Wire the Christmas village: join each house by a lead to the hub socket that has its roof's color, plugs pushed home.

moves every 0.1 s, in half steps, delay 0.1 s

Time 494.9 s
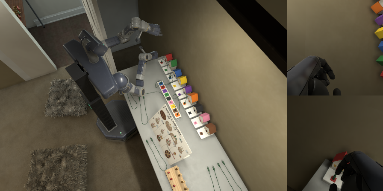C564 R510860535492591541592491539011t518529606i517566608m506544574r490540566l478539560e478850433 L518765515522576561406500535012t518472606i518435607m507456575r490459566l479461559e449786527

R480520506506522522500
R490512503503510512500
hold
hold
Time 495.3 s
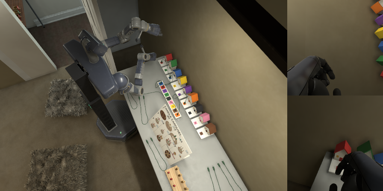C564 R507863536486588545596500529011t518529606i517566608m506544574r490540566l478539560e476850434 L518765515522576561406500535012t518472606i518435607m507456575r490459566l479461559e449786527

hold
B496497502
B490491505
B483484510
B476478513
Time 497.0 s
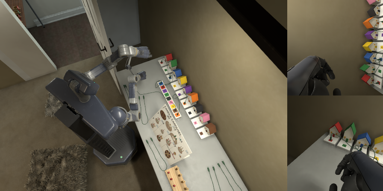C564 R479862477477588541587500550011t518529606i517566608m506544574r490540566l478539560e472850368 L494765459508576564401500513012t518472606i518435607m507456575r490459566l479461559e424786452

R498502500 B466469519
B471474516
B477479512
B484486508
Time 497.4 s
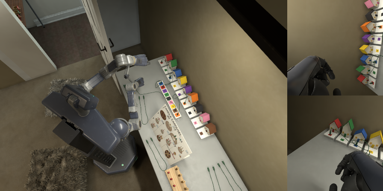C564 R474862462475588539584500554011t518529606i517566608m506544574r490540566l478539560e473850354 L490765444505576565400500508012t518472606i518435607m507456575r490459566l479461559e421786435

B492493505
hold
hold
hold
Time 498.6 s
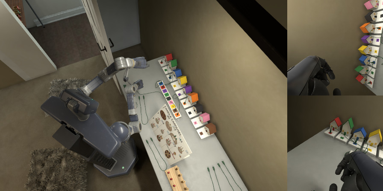C564 R473863459474588539583500555011t518529606i517566608m506544574r490540566l478539560e473850352 L489765442504576565400500506012t518472606i518435607m507456575r490459566l479461559e421786433

R500552496
R496572500500498500500
R494578506
R490568507
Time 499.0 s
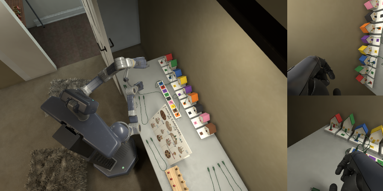C564 R473874459474589538583500556011t518529606i517566608m506544574r490540566l478539560e471852348 L489765442504576565400500506012t518472606i518435607m507456575r490459566l479461559e421786433

R492546507
R494522504
hold
hold
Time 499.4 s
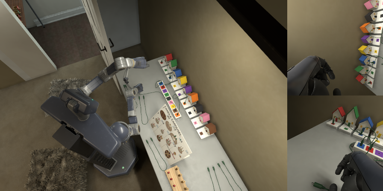C564 R472883461474588539583500556011t518529606i517566608m506544574r490540566l478539560e471852348 L489765442504576565400500506012t518472606i518435607m507456575r490459566l479461559e421786433

hold
R493516511
R484534523
R478552532502498500500
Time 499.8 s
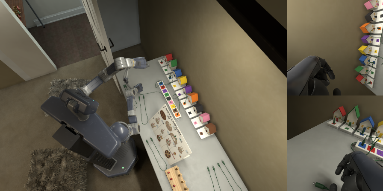C564 R470886463474588538583500556011t518529606i517566608m506544574r490540566l478539560e470851350 L489765442504576565400500506012t518472606i518435607m507456575r490459566l479461559e421786433

R478564532
R484566523
R489560513
R492546507
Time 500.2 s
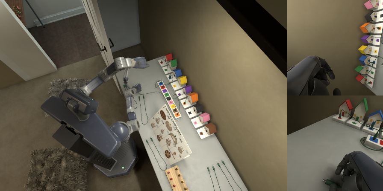C564 R467899469473588539582500557011t518529606i517566608m506544574r490540566l478539560e469849355 L489765442504576565400500506012t518472606i518435607m507456575r490459566l479461559e421786433

R498530500
R500514500
hold
hold
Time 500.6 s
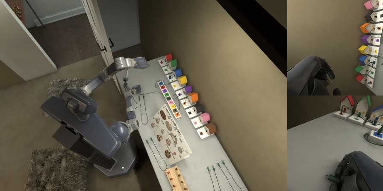C564 R467903470473588539582500557011t518529606i517566608m506544574r490540566l478539560e468849356 L489765442504576565400500506012t518472606i518435607m507456575r490459566l479461559e421786433

R500502498
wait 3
Ri500499500
hold
hold
R498504498t500505500i501495500
hold
Ri501495500
R500506498i500495500
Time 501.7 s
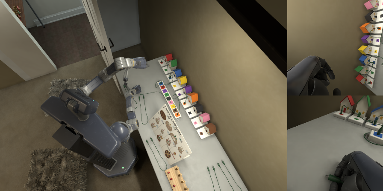C564 R467904469473588539582500557005t518533606i518561608m506544574r490540566l478539560e468849356 L489765442504576565400500506012t518472606i518435607m507456575r490459566l479461559e421786433

Ri500495500
Rt499501500i500495500
Rt499499500i500499500
Rt500502499i501498499m500500499r500500499l501500499
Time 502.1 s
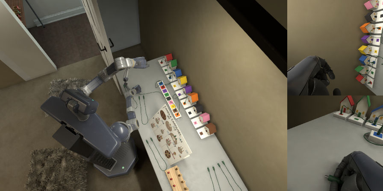C564 R467903470473588539582500557003t518533606i518557608m507544574r490540566l478539560e468849356 L489765442504576565400500506012t518472606i518435607m507456575r490459566l479461559e421786433

Rt500505497i501496497m500500497r500500497l501500497
Rt500506497i501495497
Rt500506498i501493497m500500497r500500497
Rm500500497r500500497l501501497
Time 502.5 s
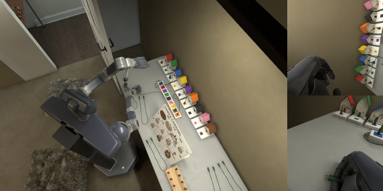C564 R467904469473588539582500557001t518535605i519557607m507544571r490540563l479539557e468849356 L489765442504576565400500506012t518472606i518435607m507456575r490459566l479461559e421786433

Rm500500497
Rm500500497r500500497
Rm500500497r500500497l500500498
R500486496
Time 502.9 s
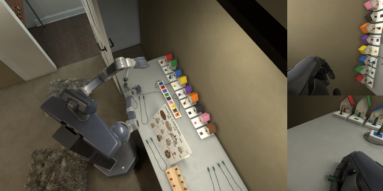C564 R467904469473588539582500557000t518535606i519556607m507544567r490540560l479540554e468849356 L489765442504576565400500506012t518472606i518435607m507456575r490459566l479461559e421786433

R504456494498498500500m500500497r500501497l500500498
R519424490494492494500t500504498i500496498m500500497l500501498
R539406479487484489500t500502499i500498499m500501498
R554400472481476483500r499502500
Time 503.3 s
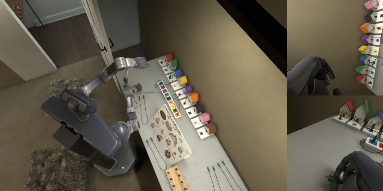C564 R471889467475591533579500561001t518535606i518557608m507544564r490541557l479541552e471849354 L489765442504576565400500506012t518472606i518435607m507456575r490459566l479461559e421786433

R562406469478468478500t501503498i501496498
R568412469478464474500t501504498r499502500l500501500
R572418466476464472500i501494497m500500499r500501499
R574422466477462468500t500505498e554468518
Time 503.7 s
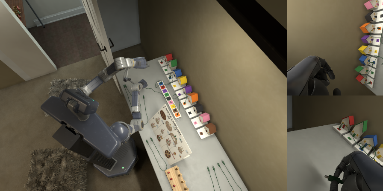C564 R486870459487598512561498579001t518535606i519557608m507545564r490543557l478542552e480846356 L489765442504576565400500506012t518472606i518435607m507456575r490459566l479461559e421786433

R573428464479460465500t500506497i501493496l500500499e555468512
R573430462483460463500t500505498i501495497e553470506
R573430460485460461500t501502499i501497498
R575432460487460461500i500498499m500500501l501500501
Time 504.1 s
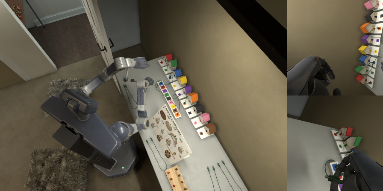C564 R504854450514599498534497594001t518535606i519557608m507545563r490543556l478542551e491840356 L489765442504576565400500506012t518472606i518435607m507456575r490459566l479461559e421786433

R575432460491460461500m500500502r500499501
R573434458495460460500r500499502l501499502
R573434458497460460500t500502499m500500502
R573434456499460460500
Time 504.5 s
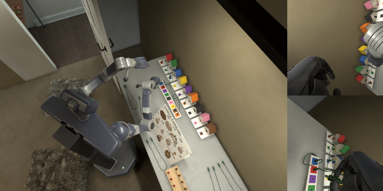C564 R522839441543590502503496600002t519534606i518557608m507545565r490542558l479541553e500837350 L489765442504576565400500506012t518472606i518435607m507456575r490459566l479461559e421786433

R575434456503460460500
R575436456505460462500
R575438456509460461500
R573440456511460463500i501496498e534488443
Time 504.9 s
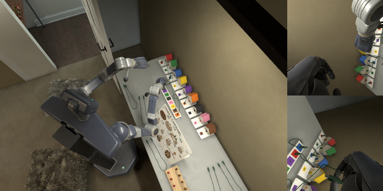C564 R539823432564574522472496596002t518534606i518557608m507545566r490542558l479541553e507836339 L489765442504576565400500506012t518472606i518435607m507456575r490459566l479461559e421786433

R569442459512462467500
R558450466512468471500
R542466475510478479500t500503499m500500499
R523482486507488487500t500502499
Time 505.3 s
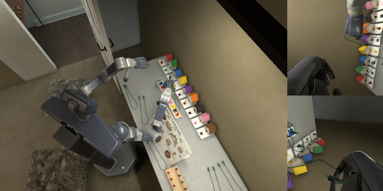C564 R552812425571556543450496587002t518534606i519557608m507545566r490542558l479541553e511835329 L490765442504576565400500506012t518472606i518435607m507456575r490459566l479461559e421786433

R508492495m500499500
Rm500500501
hold
hold
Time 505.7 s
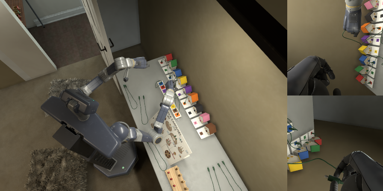C564 R554811424571554545448496586001t518534606i519557608m507544566r490542558l479541553e511834329 L489765442504576565400500506012t518472606i518435607m507456575r490459566l479461559e421786433

hold
hold
R492502501500498500500
hold
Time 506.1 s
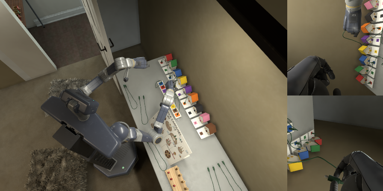C564 R554811424571554545448496585002t518534606i519557608m507544566r490542558l479541553e511835329 L490765442504576565400500506012t518472606i518435607m507456575r490459566l479461559e421786433

hold
hold
hold
B497495502
B493486505
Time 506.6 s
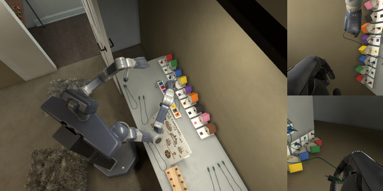C564 R553811425570554546447497585002t518534606i519557608m507544566r490542558l479541553e511835328 L489765442504576564400500506012t518472606i518435607m507456575r490459566l479461559e421786432

B488475508
B484465511
B480457513
B476450516
